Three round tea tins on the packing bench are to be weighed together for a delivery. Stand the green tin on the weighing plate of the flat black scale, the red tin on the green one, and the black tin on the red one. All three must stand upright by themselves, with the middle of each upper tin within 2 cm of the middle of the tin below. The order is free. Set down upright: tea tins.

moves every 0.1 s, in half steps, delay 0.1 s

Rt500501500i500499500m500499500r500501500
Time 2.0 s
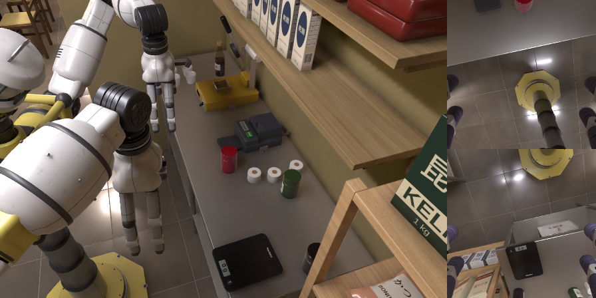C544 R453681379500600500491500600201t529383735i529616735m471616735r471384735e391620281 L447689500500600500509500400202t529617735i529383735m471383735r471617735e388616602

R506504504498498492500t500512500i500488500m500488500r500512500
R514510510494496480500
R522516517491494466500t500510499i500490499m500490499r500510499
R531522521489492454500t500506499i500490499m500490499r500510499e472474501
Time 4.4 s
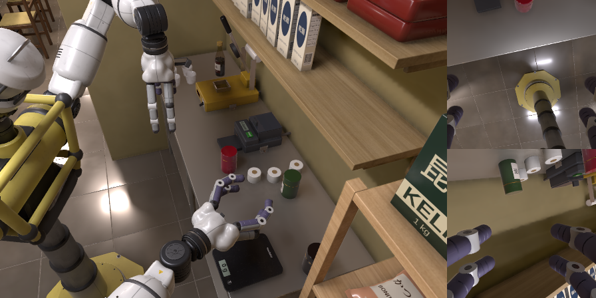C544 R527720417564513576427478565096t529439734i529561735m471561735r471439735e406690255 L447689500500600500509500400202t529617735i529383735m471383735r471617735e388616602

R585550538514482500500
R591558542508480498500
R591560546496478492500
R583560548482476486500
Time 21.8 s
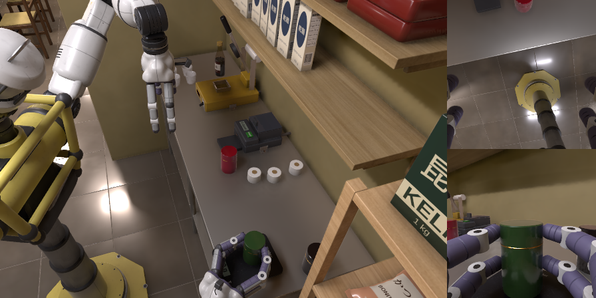C544 R527756389559487580580500441063t530456734i529545734m471545734r471456734e401711250 L447688500500600500509500400202t529617735i529383735m471383735r471617735e388616602

hold
R500502500
R500506500
R500510502
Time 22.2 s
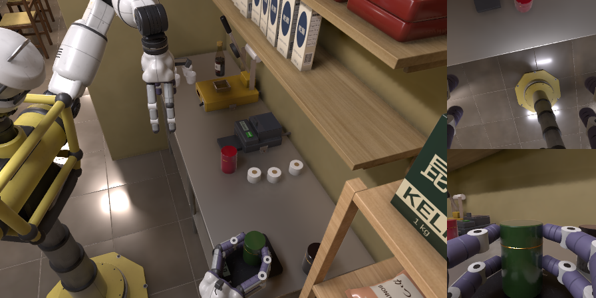C544 R527756389559488580580500441063t530456734i529545734m471545734r471455734e401711250 L447689500500600500509500400202t529617735i529383735m471383735r471617735e388616602

R500510502
R500510500
R500510498
R500510498
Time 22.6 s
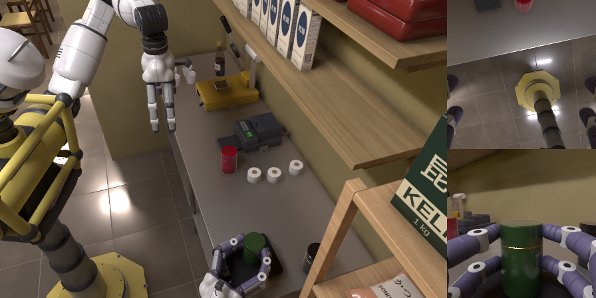C544 R527759389559488580580500441063t530456734i529545734m471545734r471455734e402712251 L447689500500600500509500400202t529617735i529383735m471383735r471617735e388616602

R500512500
R500500500
hold
hold
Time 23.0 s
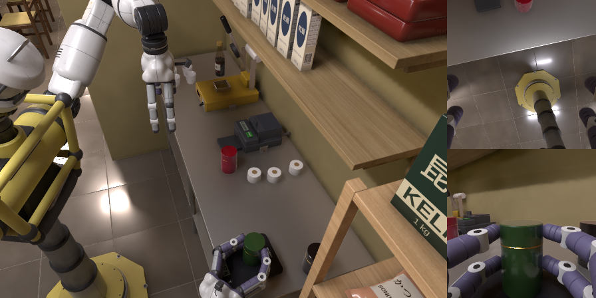C544 R527759389559488580580500441063t530456734i529545734m471545734r471455734e402713251 L447689500500600500509500400202t529617735i529383735m471383735r471617735e388616602

hold
hold
hold
Rt500514497i500479495m500478495r500521495
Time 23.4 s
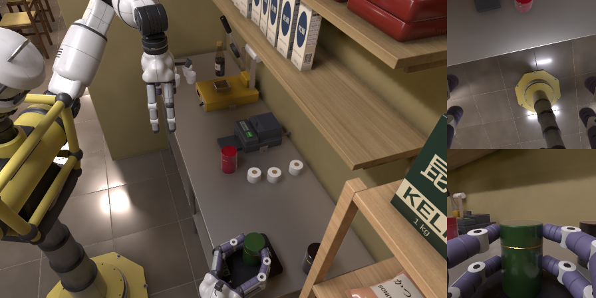C544 R527759389559488580580500441063t530456734i529545734m471545734r471455734e402712251 L447689500500600500509500400202t529617735i529383735m471383735r471617735e388616602

Rt500500499i500499500m500499500r500501500
Rt500498500i500502500m500502500r500498500
Rt500497500i500504500m500504500r500497500
R500498500t500491500i500510500m500509500r500490500
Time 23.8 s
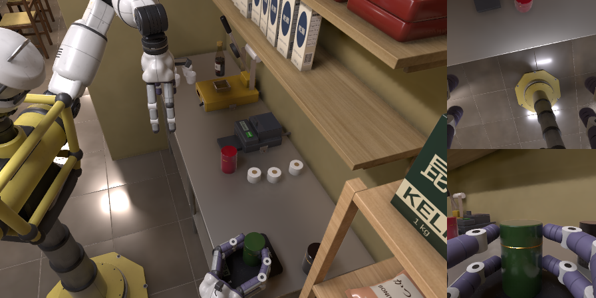C544 R527759389559488580580500441068t530453734i529547734m471548735r471453735e402712251 L447689500500600500509500400202t529617735i529383735m471383735r471617735e388616602

Rt500484500i500515500m500515500r500483500
Rt500488500i500511500m500511500r500488500
Rt500495500r500495500
hold
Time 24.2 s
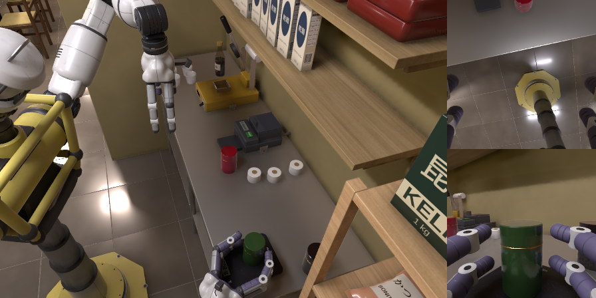C544 R527759389559488580580500441096t530439734i529560734m471561735r471438735e402712251 L447689500500600500509500400202t529617735i529383735m471383735r471617735e388616602

hold
hold
hold
hold
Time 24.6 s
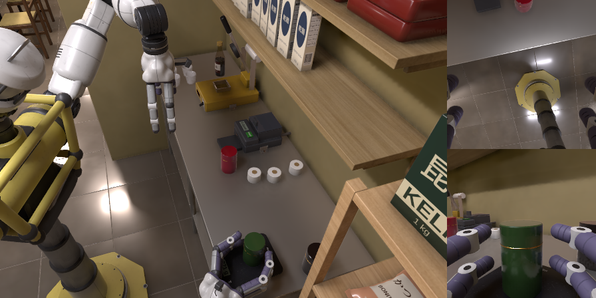C544 R527759389559488580580500441096t530439734i529561734m471561735r471439735e402712251 L447689500500600500509500400202t529617735i529383735m471383735r471617735e388616602

hold
R492498490
R479496470
R457492457502500502500
R435488454506502504500
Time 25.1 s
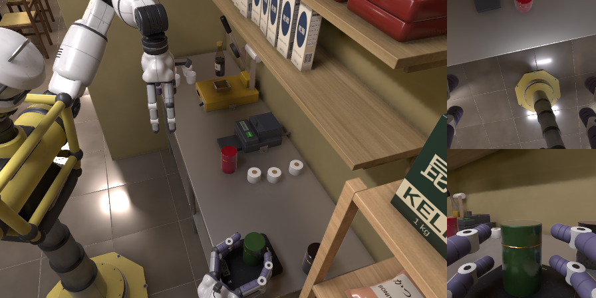C544 R525758386559488580580500440096t530439734i529561734m471561735r471439735e399712249 L447689500500600500509500400202t529617735i529383735m471383735r471617735e388616602

R415486474512502510500e435504452
R402484508522502515500e445518463
R401484544526502517500e463532479
R406488566524500517500e484536494
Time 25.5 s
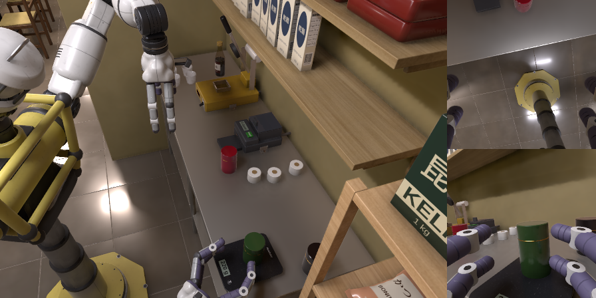C544 R508755381562485577578512439096t530439734i529561734m471561735r471439735e386713239 L447689500500600500509500400202t529617735i529383735m471383735r471617735e388616602

R416484582522498515500e504534508
R428484590518496514500e522524517
R436486600512492514500
R448486603506492514500
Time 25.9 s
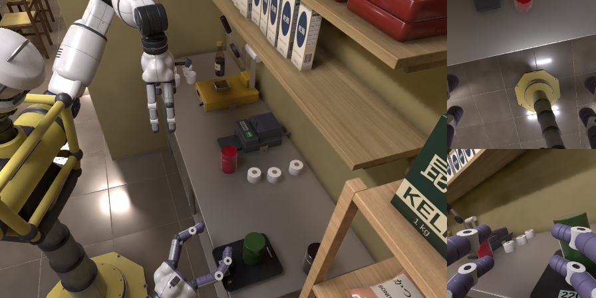C544 R491752397565482574575531441096t530439734i529561734m471561735r471439735e385720239 L447689500500600500509500400202t529617735i529383735m471383735r471617735e388616602

R461484607502490512500e559500545
R473482611498490508500e571488554
R485480614492490504500e580478566
R495484614488492502500e586462574
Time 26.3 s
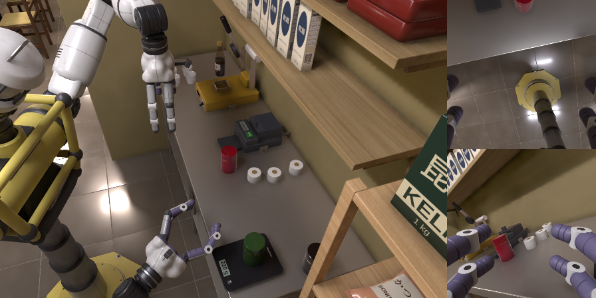C544 R482749416564485576574539445096t530439734i529561734m471561735r471439735e397720249 L447689500500600500509500400202t529617735i529383735m471383735r471617735e388616601

R505482616482492500500e590438584
R511484614478494499500e590418594
R517486612472494495500
R519490612468496491500
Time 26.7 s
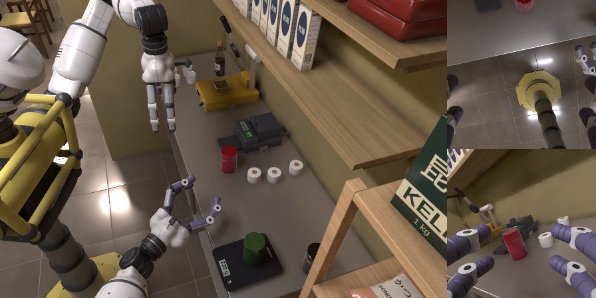C544 R482746443559494580577533445096t530439734i529561734m471561735r471439735e416710266 L447689500500600501509501400202t529617735i529383735m471383735r471617735e388616601

R523496611464496489500
R523508603460498489500e559376633
R524518593462500489500e545382631
R526532583468500493500
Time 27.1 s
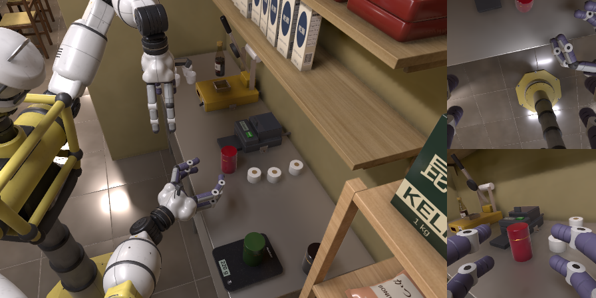C544 R486746464557506582580516443096t530439734i529561734m471561735r471439735e431689291 L447689500500600501509501400202t529617735i529383735m471383735r471617735e388616601

R526544565478502497500
R525542545
R517534524
R510520508
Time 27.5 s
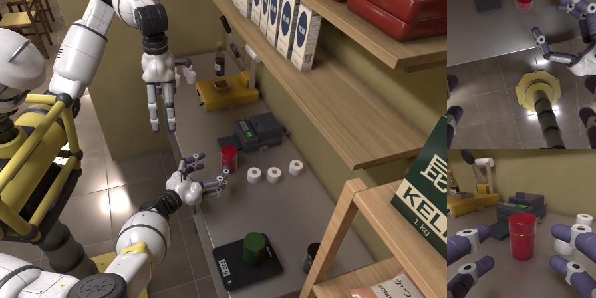C544 R491755481558518579581500441096t530439734i529561734m471561735r471439735e437680313 L447689500500600500509500400202t529617735i529383735m471383735r471617735e388616601

hold
hold
hold
hold
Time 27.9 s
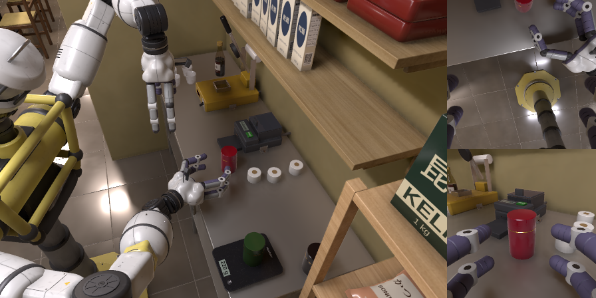C544 R492757482558519579581500441096t530439734i529561734m471561735r471439735e438682314 L447689500500600500509500400202t529617735i529383735m471383735r471617735e388616602

R515506522
R531510543
R546516563
R552518569
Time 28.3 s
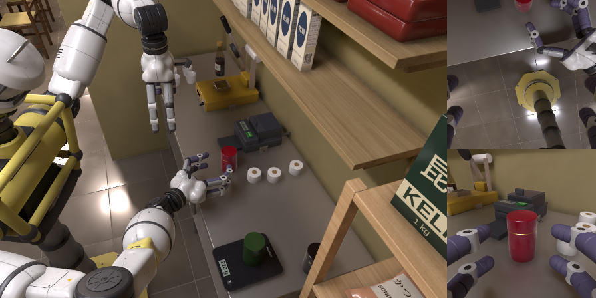C544 R494758485558519579581500441096t530439734i529561734m471561735r471439735e439683319 L447688500500600500509500400202t529617735i529383735m471383735r471617735e388616601

R548516565
R537512551498502500500
R527508537
R519504528
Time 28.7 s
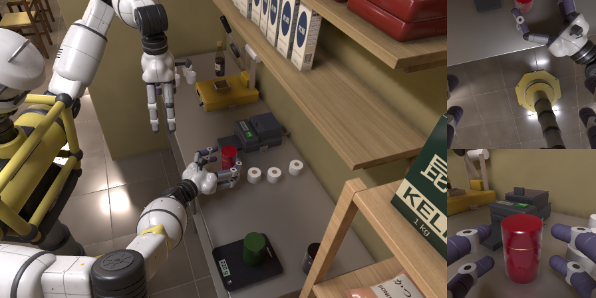C544 R505762500558519579581500441096t530439734i529561734m471561735r471439735e442688332 L447689500500600500509500400202t529617735i529383735m471383735r471617735e388616601

R510502514
hold
hold
hold
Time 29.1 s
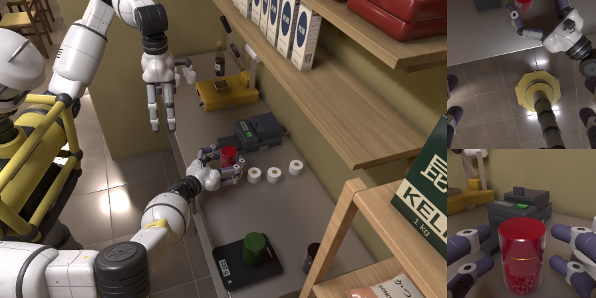C544 R508763504558520579580500441096t530439734i529561734m471561735r471439735e442688336 L447689500500600500509500400202t529617735i529383735m471383735r471617735e388616602

hold
Rt500512500i500488500m500488500r500512500
hold
Rt500512500i500488500m500488500r500512500
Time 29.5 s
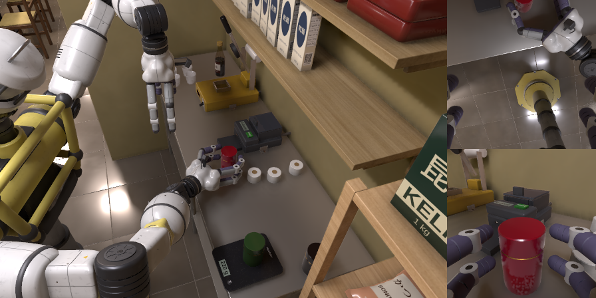C544 R508763504559519579580500440083t530446734i529555735m471555735r471445735e442688336 L447689500500600500509500400202t529617735i529383735m471383735r471617735e388616602

Rt500511500i500488500m500488500r500512500
Rt499500500i500499500m500498500r500502500
Rt500506498i500489497m500488497r500511497
Rt500517495i500473492m500473492r500527492
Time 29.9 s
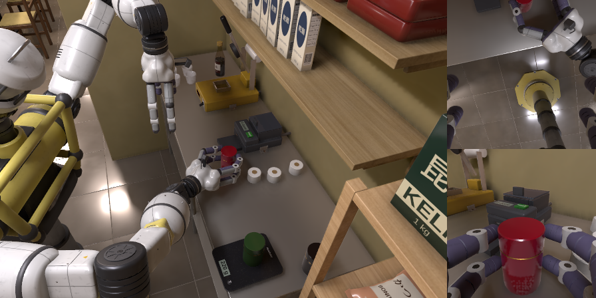C544 R508763504559520579580500440068t529453734i529547735m471547735r471453735e442688336 L447689500500600500509500400202t529617735i529383735m471383735r471617735e388616602

Rt500528492i500459487m500459486r500542486
R500490500t500527492i500461487r500541486
R500474500
R502454494
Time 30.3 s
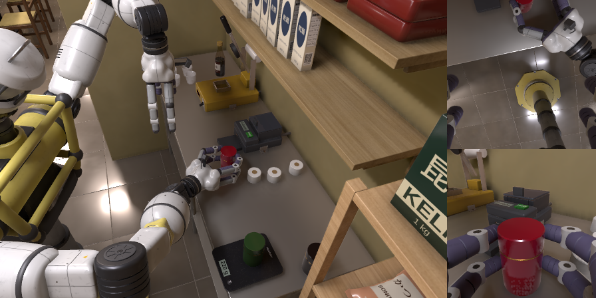C544 R508762504559520579580500440063t529456734i529544733m471545734r471455734e442688336 L447689500500600500509500400202t529617735i529383735m471383735r471617735e387616602

R502438486
R505426466
R511422442
R514430422
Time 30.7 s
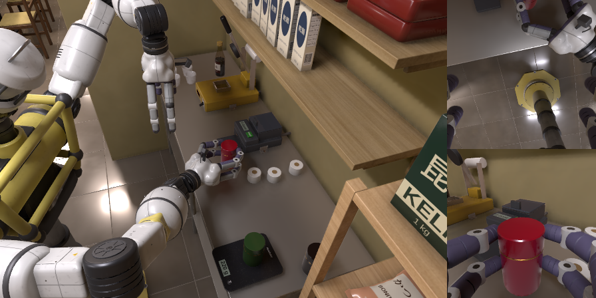C544 R508748499559519578580500440063t529456734i529544733m471545734r471455734e440677332 L447689500500600500509500400202t529617735i529383735m471383735r471617735e388616602

R518440408
R520452401
R519462397
R519464393e467502391
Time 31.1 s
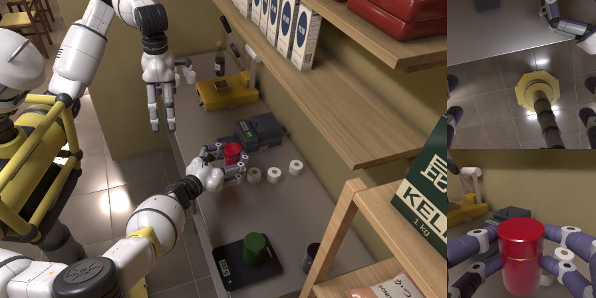C544 R511738482559520578580500440063t529456734i529544733m471545734r471455734e435667315 L447689500500600500509500400202t529617735i529383735m471383735r471617735e387617602

R519466393e463508391
R519468393e459508395
R519470395e456508401
R519466393e452510403
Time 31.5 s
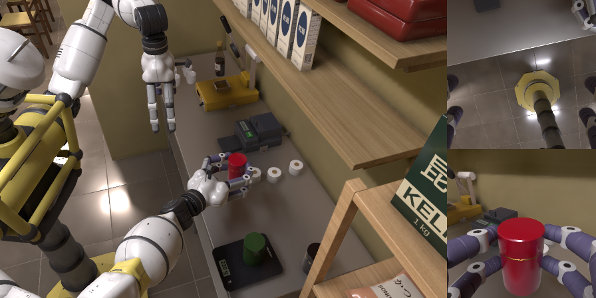C544 R515730457559520579580500440062t529456734i529544733m471545734r471455734e427666293 L447689500500600500509500400202t529617735i529383735m471383735r471617735e388616602

R519468393e450514407
R519470391e448520411
R521472389e444524411
R519474389e444532415
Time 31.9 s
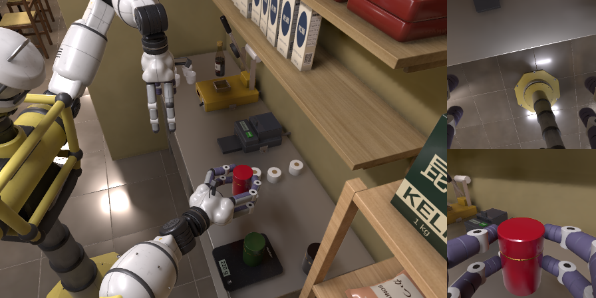C544 R519723435559520579580500440062t529456734i529544733m471545734r471455734e417667274 L447689500500600500509500400202t529617735i529383735m471383735r471617735e387616602

R519476393e444538419
R519482391e444548423
R521488387e444556427
R521496391e448566433
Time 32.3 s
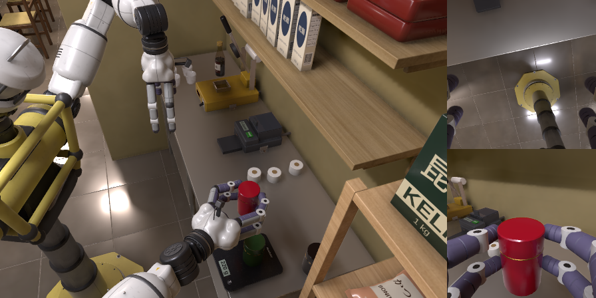C544 R523718412558520579580500440062t529456734i529544733m471545734r471455734e405674257 L447689500500600500509500400202t529617735i529383735m471383735r471617735e387616602

R520506397e451572441
R516524410e459574453
R514534428e469572465
R507542464e486558482
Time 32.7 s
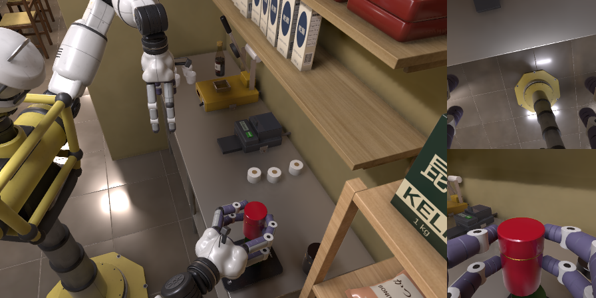C544 R526720392558520579581500441062t529456734i529544733m471545734r471455734e395686245 L447689500500600500509500400202t529617735i529383735m471383735r471617735e387616602

R506532488e494540492
R500524498e500526498
Re500508500 Le500498500
R500496500
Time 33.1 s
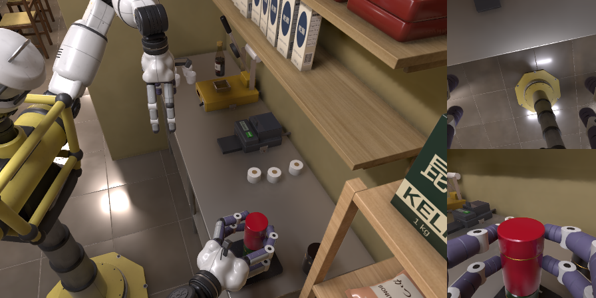C544 R527727390558520579580500441062t529456734i529544733m471545734r471455734e393695243 L447688500500600500509500400202t529617735i529383735m471383735r471617735e388616602

hold
R502496502
R500500502
R502504504
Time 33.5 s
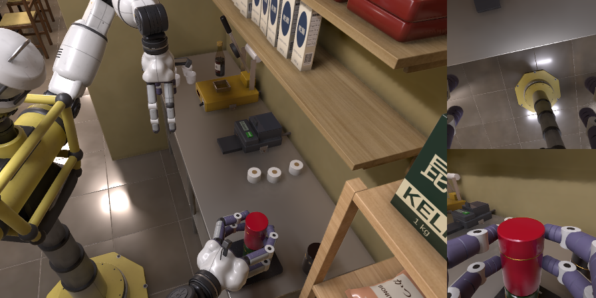C544 R527727390559519579580500440062t529456734i529544733m471545734r471455734e393695243 L447689500500600500509500400202t529617735i529383735m471383735r471617735e388616602

R504508506
R502512504
R500510500
R498510498
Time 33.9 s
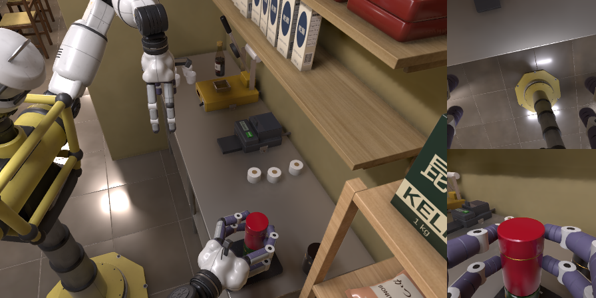C544 R528728391558520579580500440062t529456734i529544733m471545734r471455734e394696244 L447689500500600500509500400202t529617735i529383735m471383735r471617735e388616602

R500512500
R500512500
R500498500
hold
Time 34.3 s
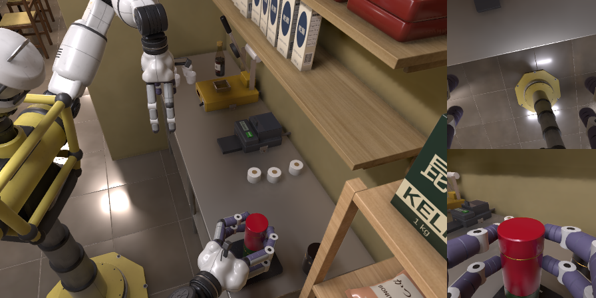C544 R528730390559519579580500440062t530456734i529544733m471545734r471455734e394698244 L447689500500600500509500400202t529617735i529383735m471383735r471617735e388616602

hold
hold
hold
R500500500
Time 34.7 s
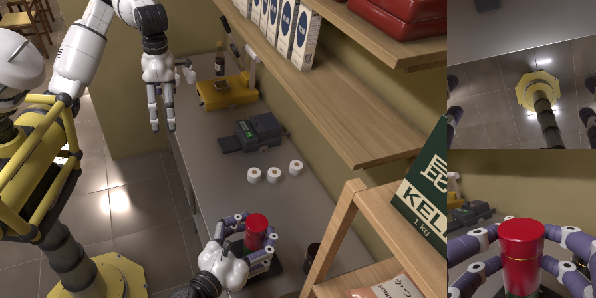C544 R528729390559520579580500440062t530456734i529544733m471545734r471455734e394697244 L447689500500600500509500400202t529617735i529383735m471383735r471617735e388616602

Rt500515496i500478495m500478495r500523494
Rt500501500i500498500m500498500r500502500
Rt500498500i500502500m500502500r500498500
Rt500496500i500503500m500503500r500496500
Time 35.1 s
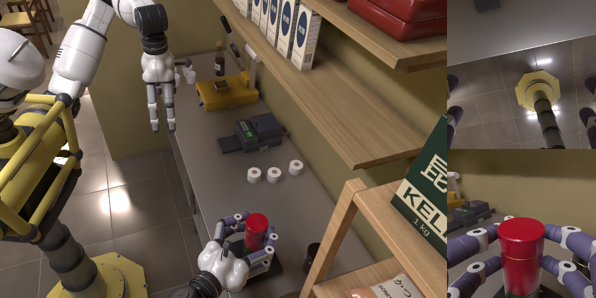C544 R528729390559520579580500440065t530454734i529546734m471546734r471453734e394697244 L447689500500600500509500400202t529617735i529383735m471383735r471617735e388616602

Rt500491500i500509500m500508500r500491500
Rt500485500i500516500m500515500r500485500
Rt500489500i500512500m500512500r500489500
hold
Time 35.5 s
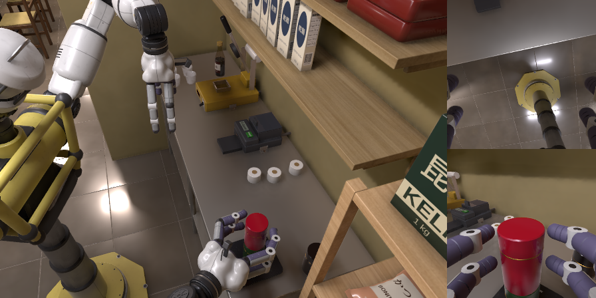C544 R528729390559520579580500440085t530444734i529555734m471555734r471444735e394697244 L447689500500600500509500400202t529617735i529383735m471383735r471617735e388616602

Rr500499500
hold
hold
hold
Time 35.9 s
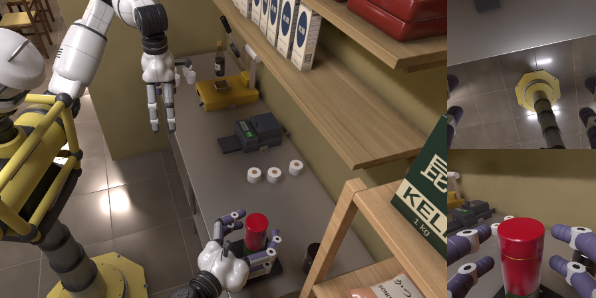C544 R528729390559520579580500440096t530439734i529561734m471561734r471439734e394697244 L447689500500600500509500400202t529617735i529383735m471383735r471617735e388616602

R500498500
hold
R494494492
R481488476
R469476457
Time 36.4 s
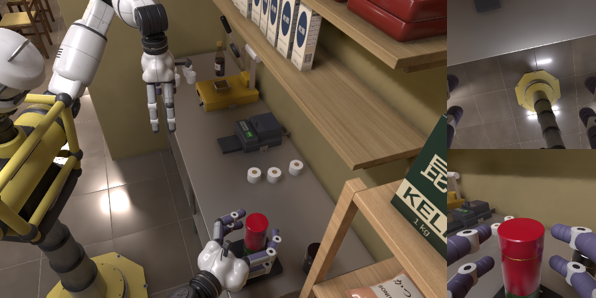C544 R527729390559520579580500440096t530439734i529561734m471561734r471439734e393697243 L447689500500600500509500400202t529617735i529383735m471383735r471617735e387616602

R461464441500500496500
R463444441492496494500
R475420447476484493500e462444481
R499400468460474493500e500416510
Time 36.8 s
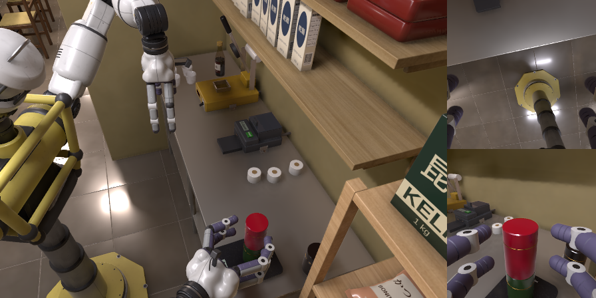C544 R520722379559519578580497440096t530439734i529561734m471561734r471439734e382694236 L447689500500600500509500400202t529617735i529383735m471383735r471617735e388616602

R530398493450470491500e543398543
R552408519444470489500
R569424532440472489500
R577446536440478489500
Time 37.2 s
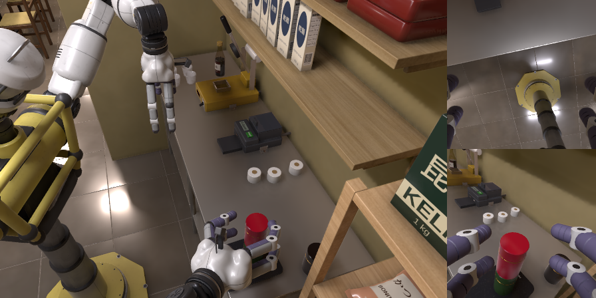C544 R523703376545540580589474462096t530439734i529561734m471561734r471439734e388676242 L447689500500600500509500400202t529617735i529383735m471383735r471617735e387616601

R579468534442482491500e599428622
R577486532444486493500e597458626
R575502528446492497500e593472630
R571510528448494499500e585476636
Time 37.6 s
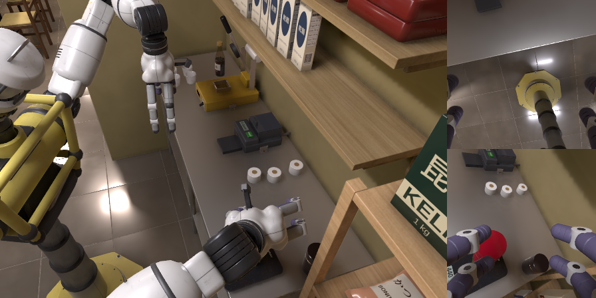C544 R538696382535568565591459493096t530439734i529561734m471561734r471439734e410663267 L447689500500600501509501400202t529617735i529383735m471383735r471617735e388616601

R565514526450496499500e573472640
R561520525450500499500e558464643
R559526523450500499500e554474649
R553526521454506501500e546482649
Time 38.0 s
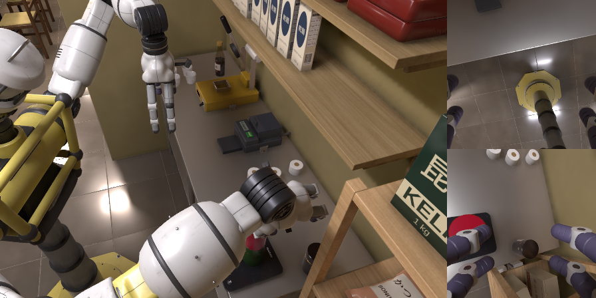C544 R551700385531586540592462512096t530439734i529561734m471561734r471439734e426658296 L447689500500600501509501400202t529617735i529383735m471383735r471617735e388616601

R546530517458514503500
R546532515460520503500e528496653
R548538513470526501500e525518635
R550552509482528500500
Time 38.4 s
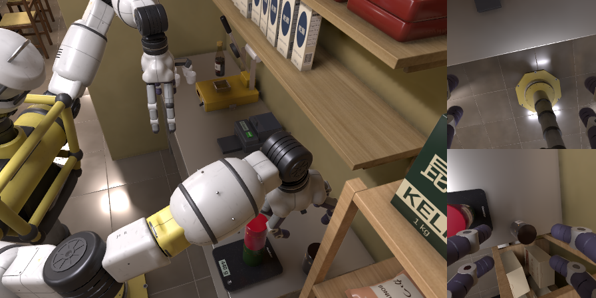C544 R560706387528594517593469517096t530439734i529561734m471561734r471439734e434657328 L447689500500600501509501400202t529617735i529383735m471383735r471617735e388616601

R554576497492522498500
R556590493
R546594487
R534584487496500496500
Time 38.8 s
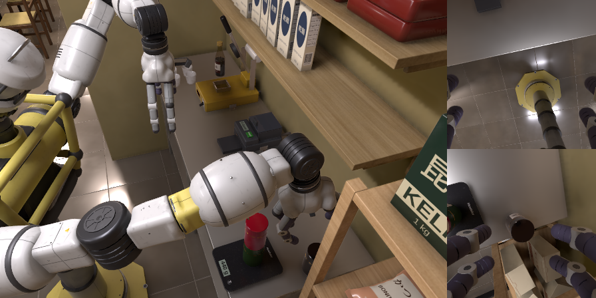C544 R572721386527596504596473505096t530439734i529561734m471561734r471439734e439667350 L447689500500600500509500400202t529617735i529383735m471383735r471617735e388616601

R524568485
R516554490
R510534492
hold
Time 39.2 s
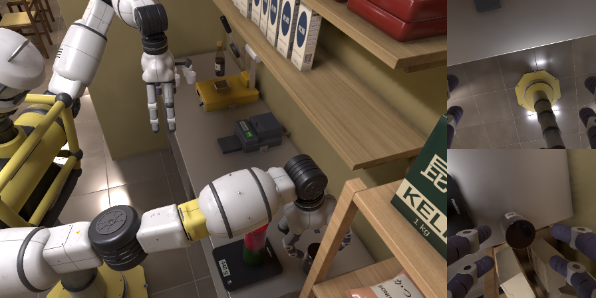C544 R577736383528596502596472506096t530439734i529561734m471561734r471439734e441675352 L447689500500600500509500400202t529617735i529383735m471383735r471617735e387616602

hold
hold
R510520502t500504500i500495500m500495500r500505500
R520542504
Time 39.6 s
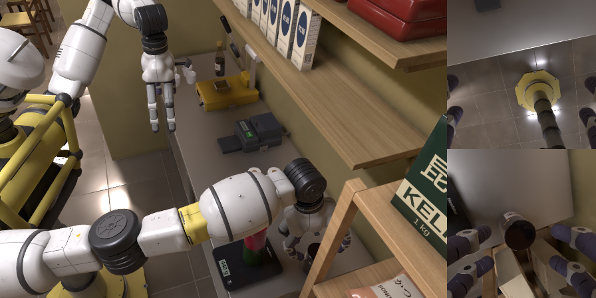C544 R577737383529596502596471506096t530439734i529561734m471561734r471439734e441676350 L447689500500600500509500400202t529617735i529383735m471383735r471617735e387616602

R520564508t500504500r500505500
R514572506i500497500m500497500r500503500
R508568500t500509499i500487498m500487498r500513498
R504558500t500503500i500495500m500495500r500505499
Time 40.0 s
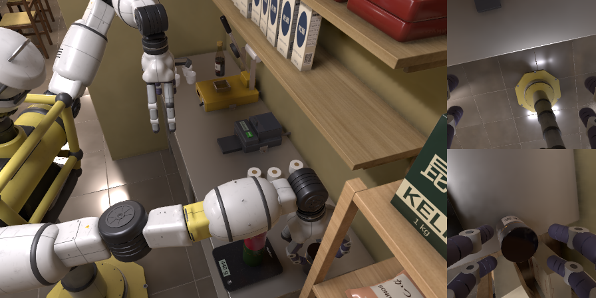C544 R580749384528596503596472506087t530443734i529556734m471557734r471444734e441683361 L447689500500600500509500400202t529617735i529383735m471383735r471617735e388616602

R502542500t500509499i500488498m500488498r500512498
R500528500500500498500t500497501i500506501m500506501r500494501
R500512500t500496501
R500504498
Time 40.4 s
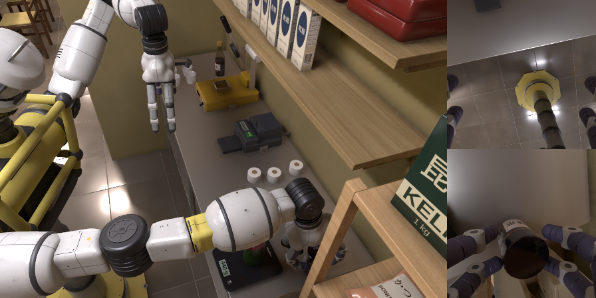C544 R581758384529596501596471506069t530451733i529546733m471546733r471454733e442687353 L447689500500600500509500400202t529617735i529383735m471383735r471617735e387616602

Ri500503501
hold
hold
hold
Rt500512500i500488500m500489500r500511500
